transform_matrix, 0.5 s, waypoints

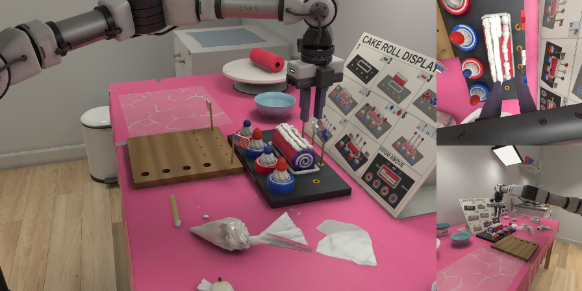R 886 -22 906, 1 0 -100, 99 12 1, 24. Base. Camera 455 -801 1280, 24 86 -46, 96 -28 -1
matrix: -0.116 0.993 0.007 0.886 0.993 0.116 0.004 -0.022 0.003 0.008 -1.000 0.906; gripper: 0.024
base: 0.000 0.000 0.000

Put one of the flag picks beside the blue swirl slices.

matrix: -0.611 0.792 -0.001 0.722 0.792 0.611 -0.002 0.036 -0.001 -0.002 -1.000 0.890; gripper: 0.028
base: 0.000 0.000 -0.001
